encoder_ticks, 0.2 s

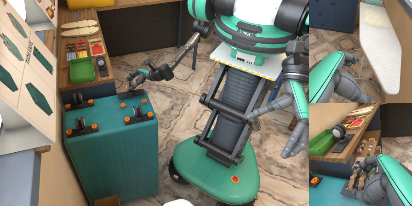R joints -39 13 7 120 -46 -78 159, 238 -472 783, 61 -46 -64, -60 -80 0, 36, tips 14 20 124, 24 73 125, 6 69 125, -10 40 60, -21 40 54. L joints 70 65 -57 135 -136 97 -34, 483 211 1109, 59 -40 -70, -36 -91 21, 96, tips 15 12 123, 21 -106 124, 4 -106 125, -13 -107 122, -28 -104 102. Torso joints 299. Base. Camera 944 232 1568, -58 -45 -68, -60 80 -2
1608,2192,2126,3418,1519,1166,3859,36,14,20,124,24,73,125,6,69,125,-10,40,60,-21,40,54,2846,2793,1396,3587,498,3146,1657,96,15,12,123,21,-106,124,4,-106,125,-13,-107,122,-28,-104,102,299,0,0,2048

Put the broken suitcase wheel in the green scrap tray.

1597,2190,2137,3460,1529,1150,3832,21,18,44,118,22,58,122,6,57,121,-10,41,57,-21,40,53,2846,2793,1396,3587,499,3146,1657,96,15,12,123,21,-106,124,4,-106,125,-13,-107,122,-28,-104,102,299,0,0,2048
